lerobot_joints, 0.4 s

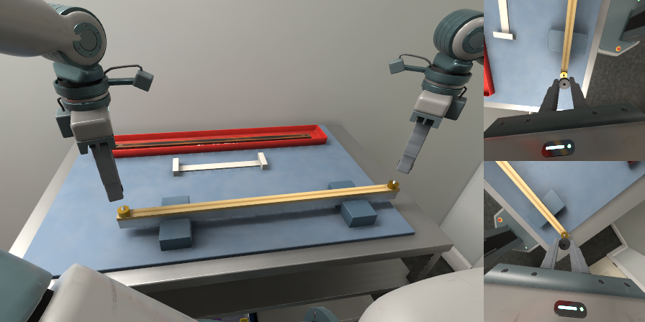R joints 105 43 -83 119 108 -99 -149, 495 -187 137, 0 0 -100, 73 -68 0, 27. L joints -12 131 10 123 123 -66 144, 441 411 137, 0 0 -100, -94 -35 0, 27. Torso joints 569. Base. Camera 35 223 479, 81 -9 -58, -8 -100 3
{"right_j1.pos": 105.0, "right_j2.pos": 42.6, "right_j3.pos": -83.5, "right_j4.pos": 118.9, "right_j5.pos": 107.9, "right_j6.pos": -99.0, "right_j7.pos": -148.6, "right_grip.pos": 21, "left_j1.pos": -11.5, "left_j2.pos": 130.5, "left_j3.pos": 10.1, "left_j4.pos": 122.5, "left_j5.pos": 122.9, "left_j6.pos": -66.4, "left_j7.pos": 144.0, "left_grip.pos": 21, "t1.pos": 568.6, "forward.pos": 0.0, "left.pos": 0.0, "turn_left.pos": 0.0}

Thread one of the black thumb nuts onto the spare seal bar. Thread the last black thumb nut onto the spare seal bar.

{"right_j1.pos": 103.7, "right_j2.pos": 42.1, "right_j3.pos": -84.0, "right_j4.pos": 119.0, "right_j5.pos": 106.4, "right_j6.pos": -98.1, "right_j7.pos": -148.3, "right_grip.pos": 0, "left_j1.pos": -13.3, "left_j2.pos": 130.7, "left_j3.pos": 10.3, "left_j4.pos": 123.1, "left_j5.pos": 121.8, "left_j6.pos": -64.6, "left_j7.pos": 144.9, "left_grip.pos": 13, "t1.pos": 568.5, "forward.pos": 0.0, "left.pos": 0.1, "turn_left.pos": 0.0}
